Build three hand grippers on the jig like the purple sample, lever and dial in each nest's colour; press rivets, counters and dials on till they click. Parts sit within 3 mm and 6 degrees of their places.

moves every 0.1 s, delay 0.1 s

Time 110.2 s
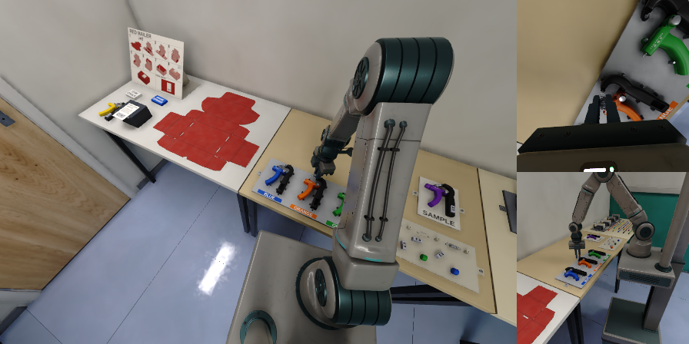C557 R562676360500600500511500401010e550541316

R500511500
R500509499
R501508499
R501505500
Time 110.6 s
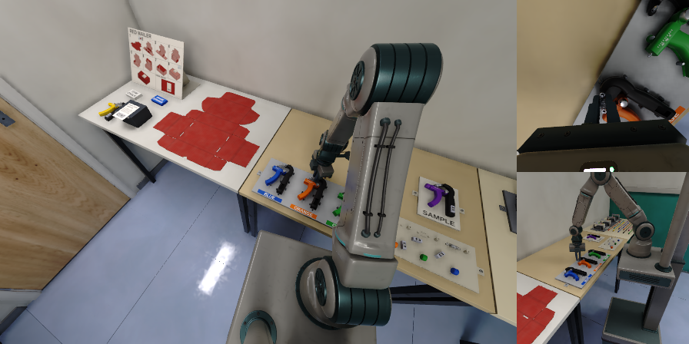C557 R562681359500600501512501401010e551544319

hold
hold
R501501500500500500510
R501501500500500500504
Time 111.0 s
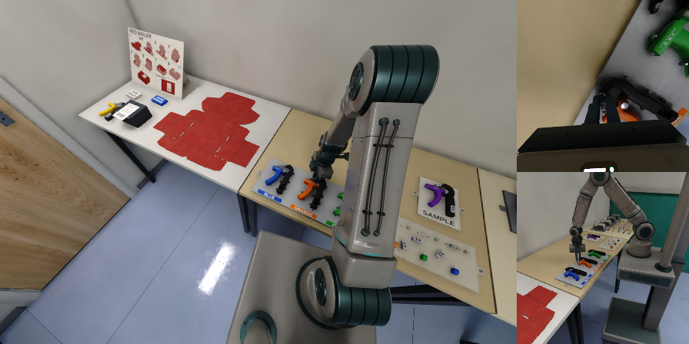C557 R562682359500600500512500401010e551545320

hold
hold
hold
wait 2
R500491499
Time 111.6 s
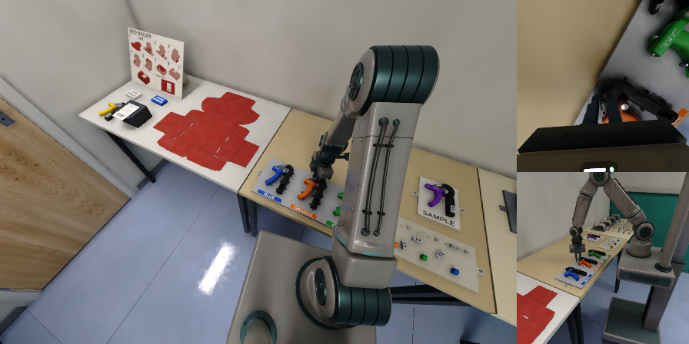C557 R562682359500600500512500401014e551545320

R502481498500501500518
R514473490500503500500
R530472482500504500500
R546480473499506500500
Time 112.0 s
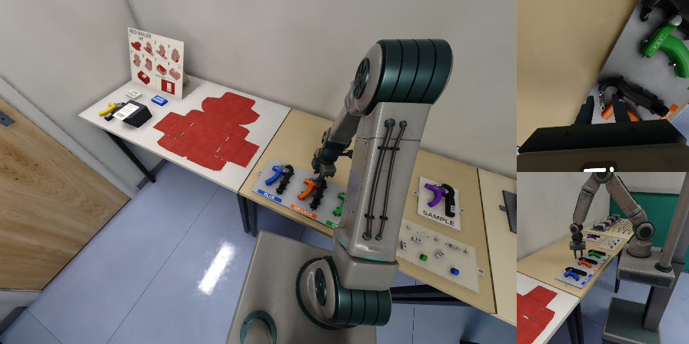C557 R565675358500600500510500401032e552540315

R554492467499508500500
R557499464500509500500
R559500464500509500500
R559500464500509500500
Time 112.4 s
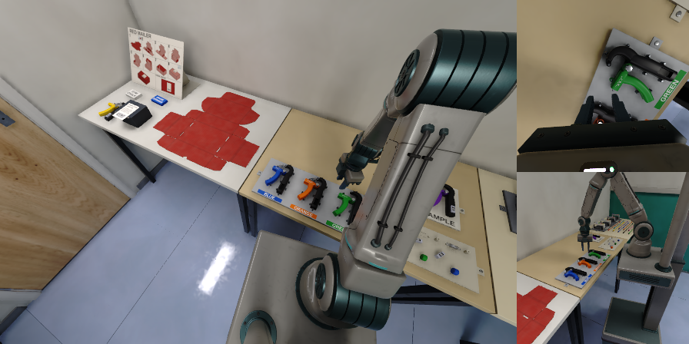C557 R586670345500600500500500400032e563536306

R558500465500509500500
R557500464500508500500
R558500464499508500500
R558500464499508500500
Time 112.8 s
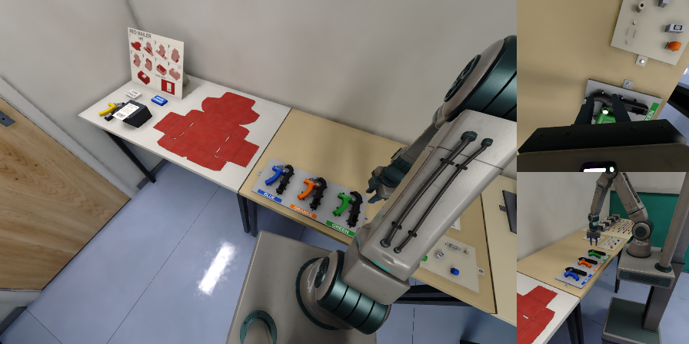C557 R610670330500600501487501401032e577536300

R558500465500509500500
R558500465500509499500
R558500464500508499500
R558500465500508500500
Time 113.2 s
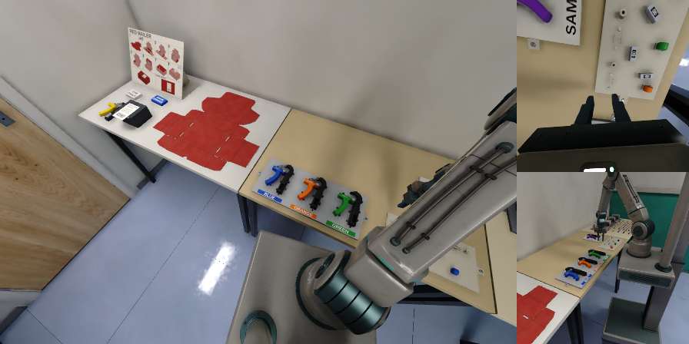C557 R635670315500600500475500403032e590539294

R558500465500509500500e532515483
R558500465499509500500e532517484
R557501465499508499500
R553506468500507499500
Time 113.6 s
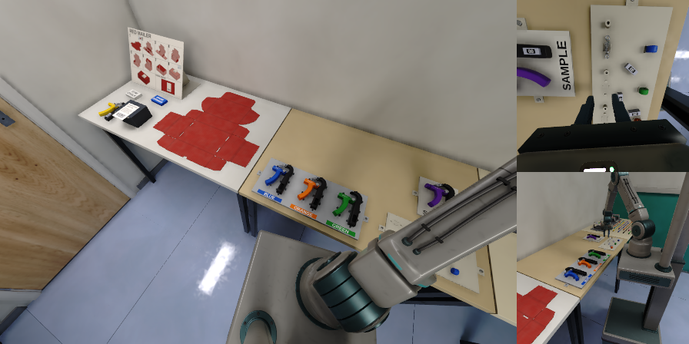C557 R660670301499600500463500407032e604545287

R546512472500507499500
R528517483
R511518494
R501512500
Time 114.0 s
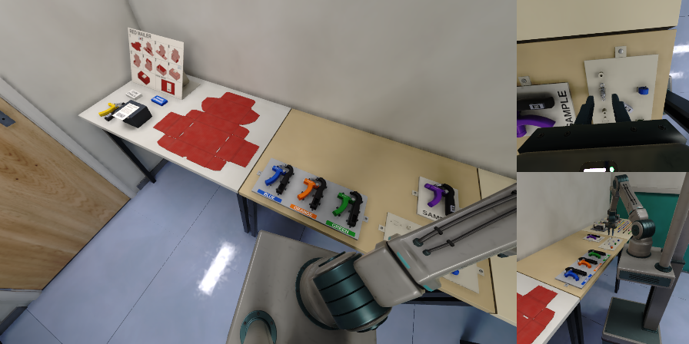C557 R678675289500600500454500411032e615555283

hold
hold
hold
R499506500501500500484
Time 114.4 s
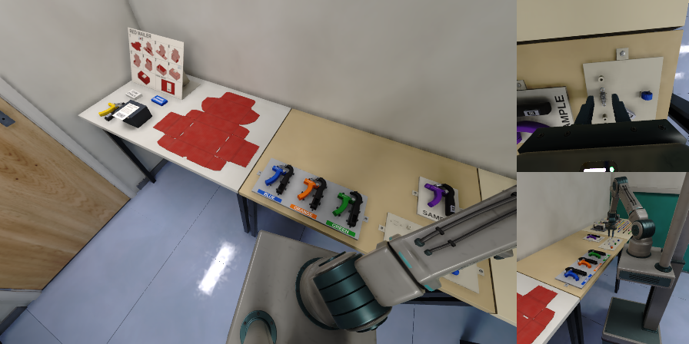C557 R679678289500600500454500411032e617557283

R500512500
R500515500
R500513500
R499509500
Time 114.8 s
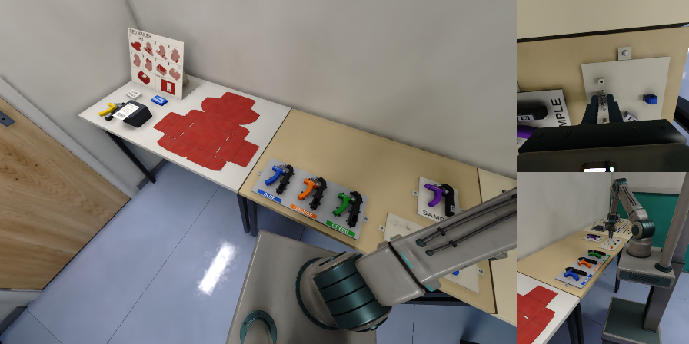C557 R679682289500600501454501411016e619559283

R500505500
hold
R500501500
R500500500500501500484
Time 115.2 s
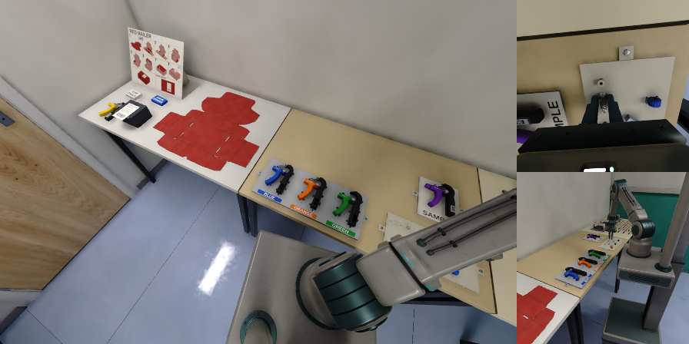C557 R679685289500600501454501411016e620560283

hold
hold
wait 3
R500490500
R497479502501499500500
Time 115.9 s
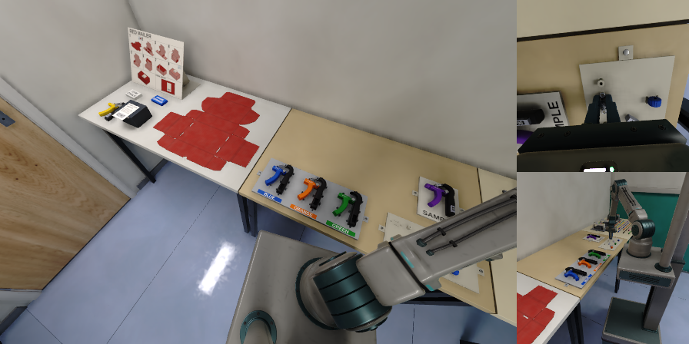C557 R679685289500600501453501411010e620560283

R485468509501497500500
R471466518500494500500
R456475529499491500500
R446489535499489501500
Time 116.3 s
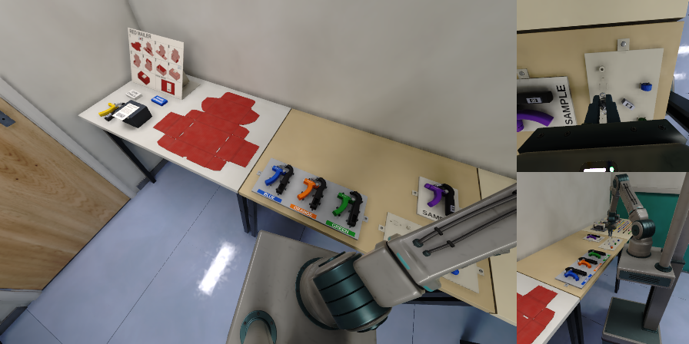C557 R673673293501600502458502409010e612551283

R441497538500488501500
R441499539500488500500
R440500539500488500500
R440500539500488500500
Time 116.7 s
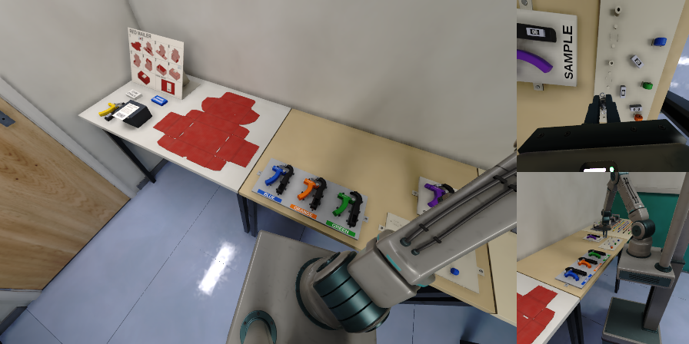C557 R649670308500600501474501404010e598542290

R441500538500488500500
R441500538500488500500
R440500539500488501500
R441501539499488501500
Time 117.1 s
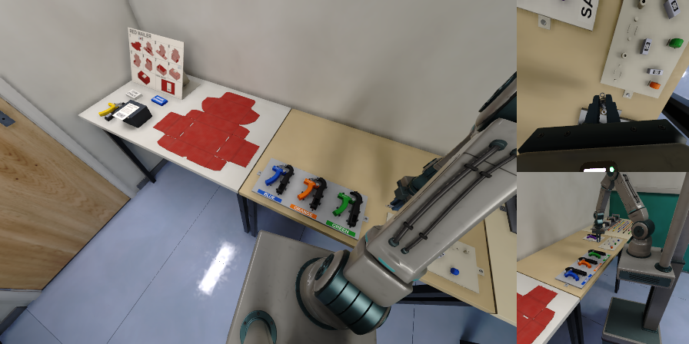C557 R624670324501600501491501400010e584537297

R444502537499488500500
R449504533500489500500
R465510523501493500500
R483514512500496500500
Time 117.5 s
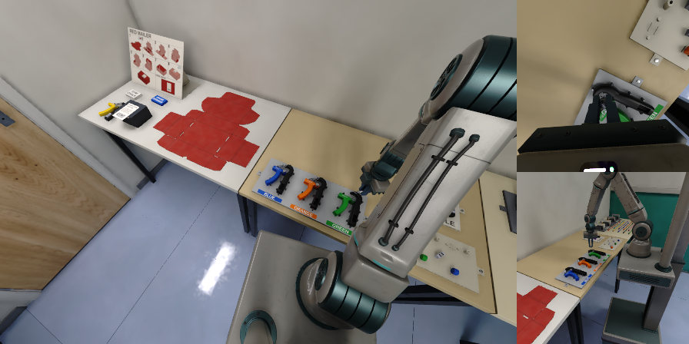C557 R600671339501600500508500400010e571537305

R495511504
hold
hold
hold
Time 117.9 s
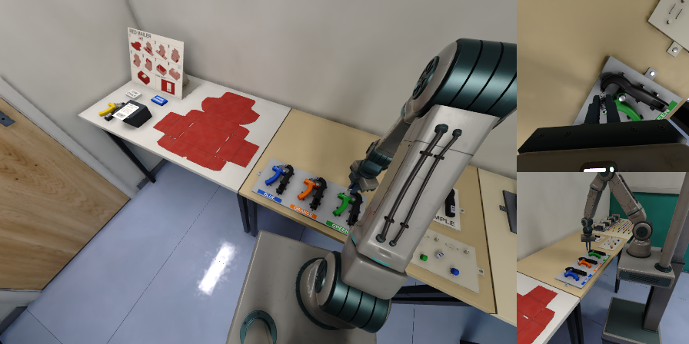C557 R595675343501600500512499401010e570539309

R500506500
R499511500
R500513500
R500511500
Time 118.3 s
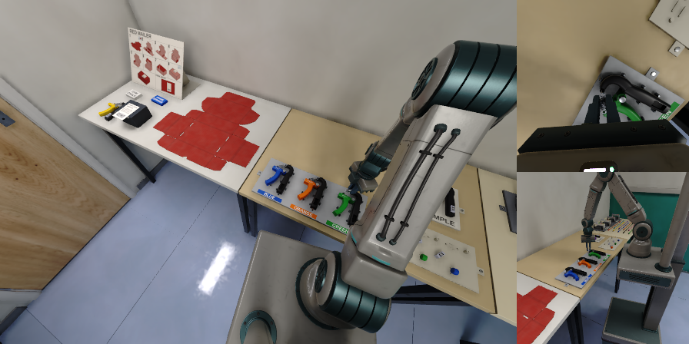C557 R595677343501600500512500401010e571541310

R500509499
R500507499
R500505500
R500502500
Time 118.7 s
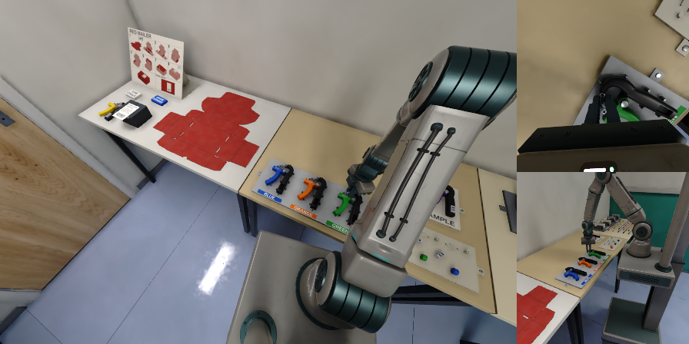C557 R595681342501600500512500401010e572543313

hold
hold
R500501500500499500510
R500501500500499500504
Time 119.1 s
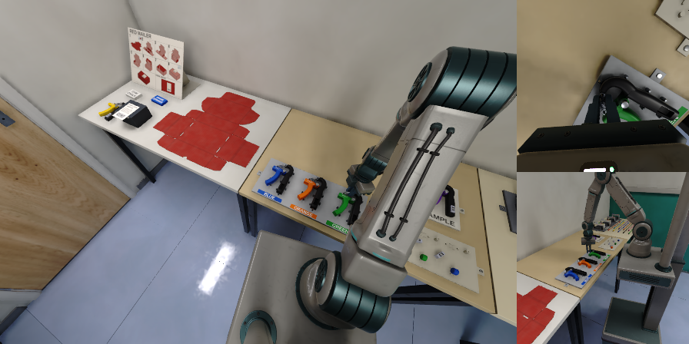C557 R595682343501600500512500401010e573543313

hold
hold
hold
hold
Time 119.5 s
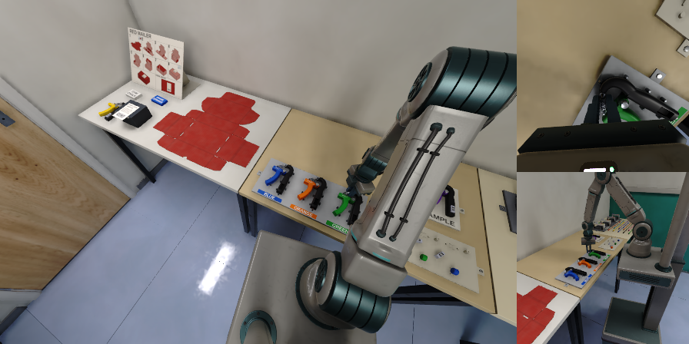C557 R595682343501600500512500401014e573543313

hold
hold
R500491500
R502482498500500500518
R511474489500499500500
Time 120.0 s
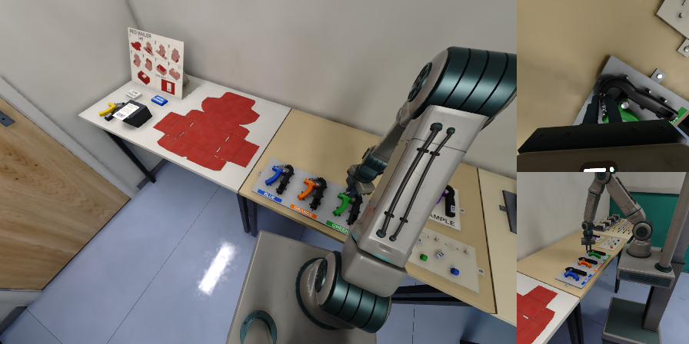C557 R595681342501600500512500401014e572543312

R523471479500497501500
R536480468500496501500
R544492459500495500500e529493470
R547499456500494500500e533498472
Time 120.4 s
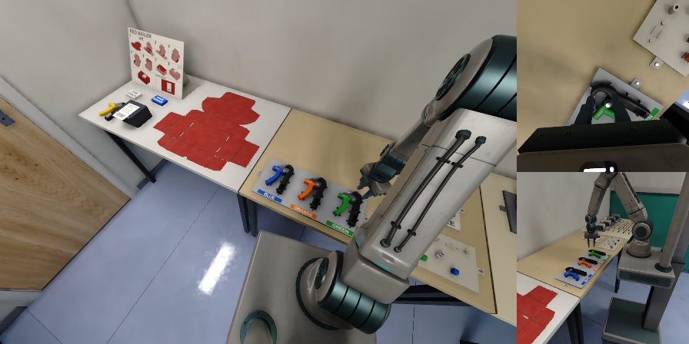C557 R604670335500600500516500401032e575536302

R548500455500493500500
R547500456499493500500
R547500456499494500500
R547500456500494500500
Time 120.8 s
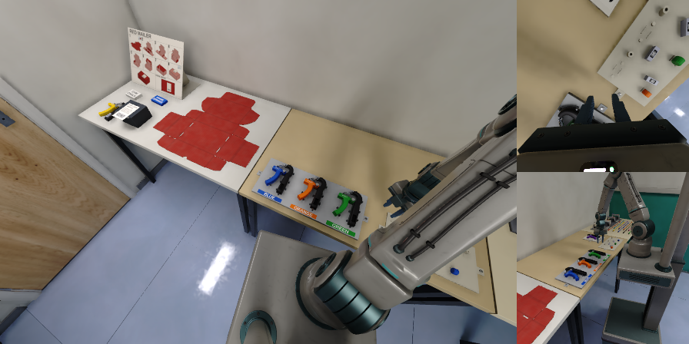C557 R624670316500600500526500403032e588536290

R548500455500494500500
R548500456499494500500
R547501457499494500500
R544504459500494500500
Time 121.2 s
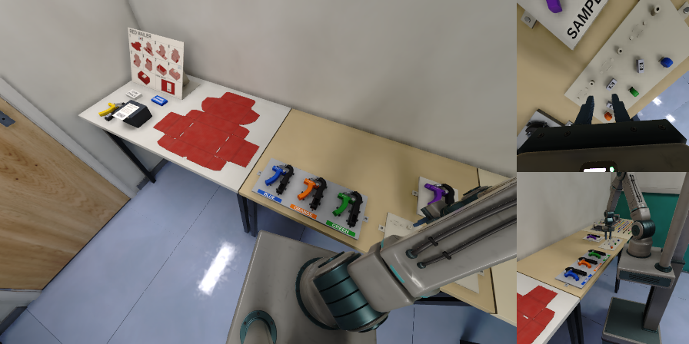C557 R645670298500600500534500406032e599538278

R538508464500495500500
R524513478
R510516491
R502511498500499499500
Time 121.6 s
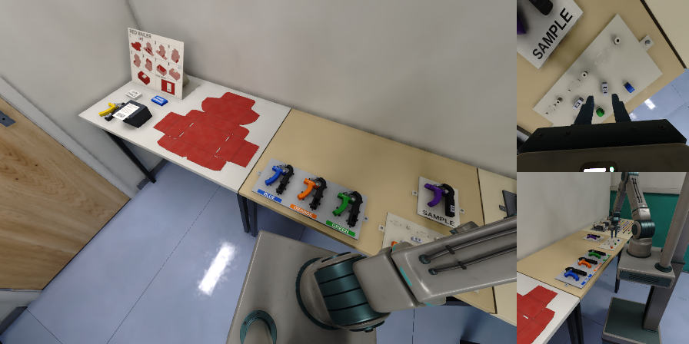C557 R660673283499600500540501408032e609544270

hold
hold
hold
hold
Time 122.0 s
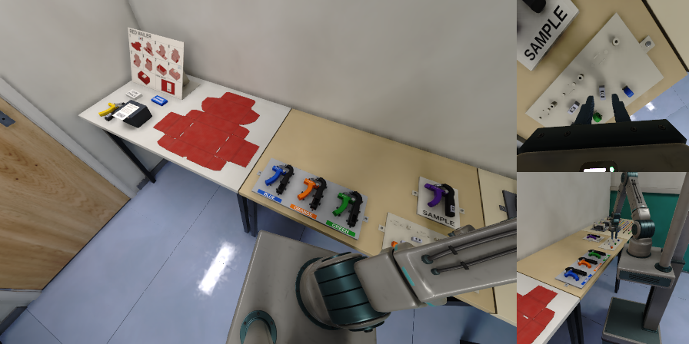C557 R661676282500600500541500409032e611546270

hold
R500506500500500500489
R500511500
R501514500
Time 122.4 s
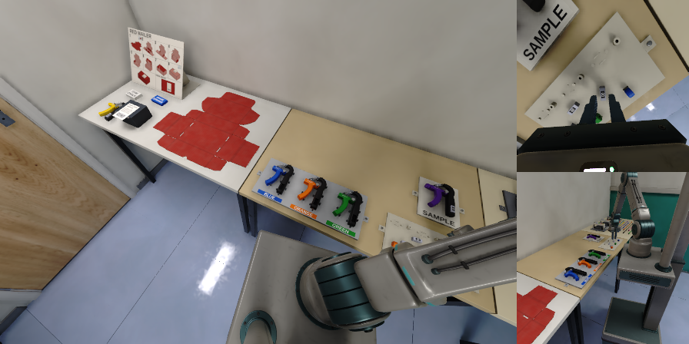C557 R661678283500600500541500409021e612546270

R501513500
R500510500
R500505500
R500502500
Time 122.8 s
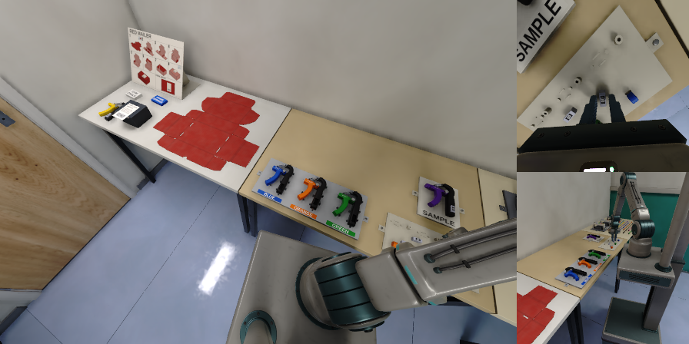C557 R661683283500600500541500409021e615549271

hold
R500500500501500500479
hold
hold
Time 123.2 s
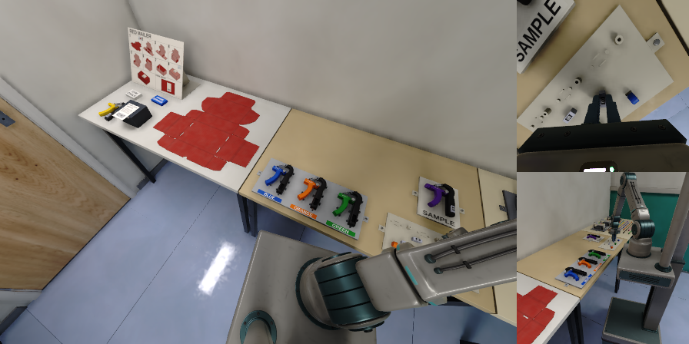C557 R661683282500600501541501409011e615550270

hold
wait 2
R500491500
R497482502
R486472507500498500500
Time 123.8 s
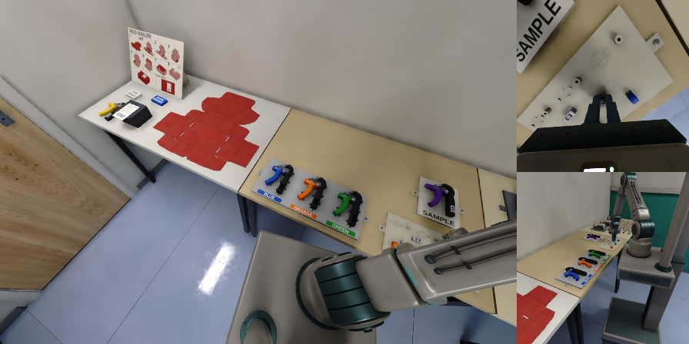C557 R661682282500600501541501409011e614549270

R471469514500496501500
R456477522500494500500
R445490526500493500500
R441498529500492500500
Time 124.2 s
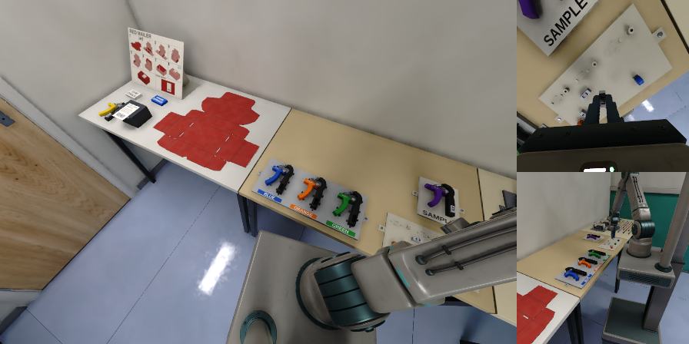C557 R650671288500600501546501411011e603539272

R440500529500491501500
R440500529500491501500
R440500529500492500500
R440500529500492500500
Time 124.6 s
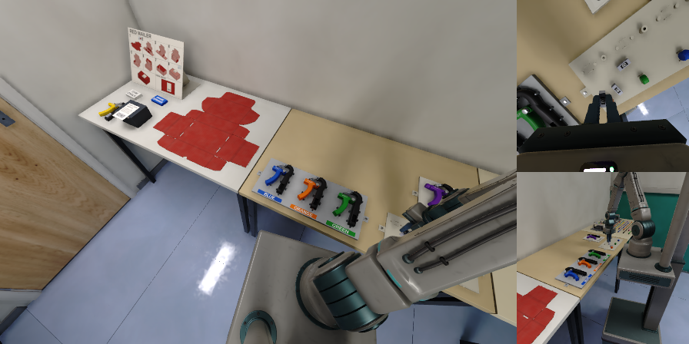C557 R625670300500600501557501418011e591533279

R439500529500491500500
R440500529500491500500
R440500529500492501500
R440500530500492501500
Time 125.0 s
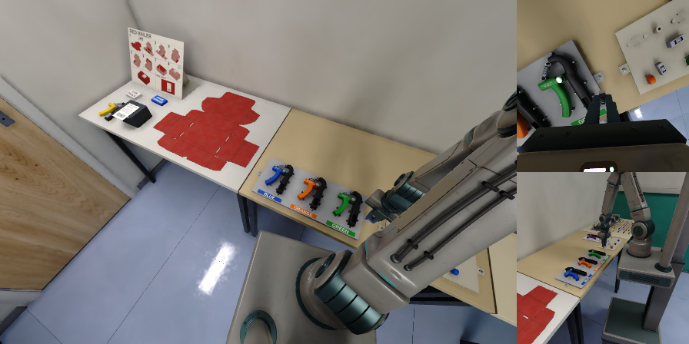C557 R599670312501600500566500425011e577530288

R440500529500491500500
R440500529501491500500
R439500529501491501500
R440500530500492501500
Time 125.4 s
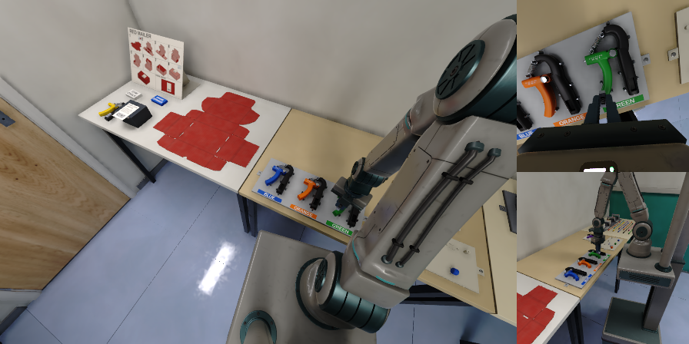C557 R574670324501600501575500434011e562529295

R440500530500492500500e468504514
R439500529500491500500
R440500529500491500500
R443501528500492501500
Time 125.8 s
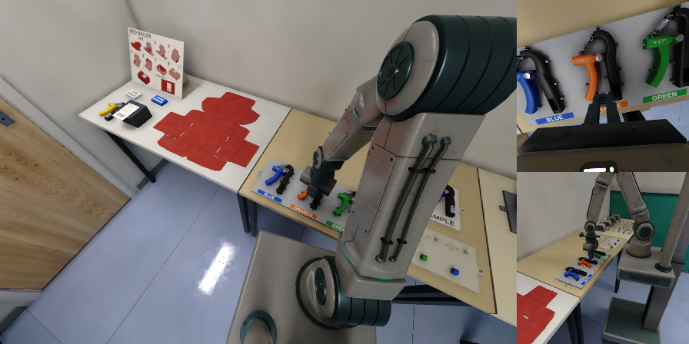C557 R548670336501600500583500444011e548531301

R448501525500492501500
R463503518501494500500
R478505511501497500500
R491504505
